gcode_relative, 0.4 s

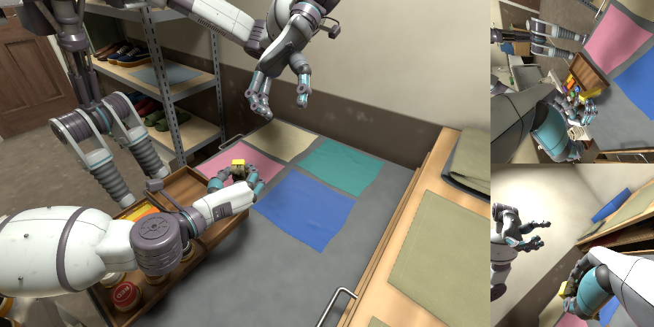R 563 -43 211, -39 89 -23, 91 41 9, 29, tips 22 32 153, 30 81 154, 6 82 155. L 635 31 376, 43 -68 -60, 88 18 43, 59, tips 22 -18 153, 30 -97 154, 5 -98 155. Base. Camera 804 -412 606, -39 66 -64, 87 50 -2

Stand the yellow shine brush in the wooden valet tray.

T1 G91 G1 X-1.3 Y-71.5 Z16.7 A7.2 B11.8 C-5.4 S13.7
T2 G91 G1 X-35.3 Y-37.2 Z-58.3 A-9.2 B11.2 C-0.6 S58.7
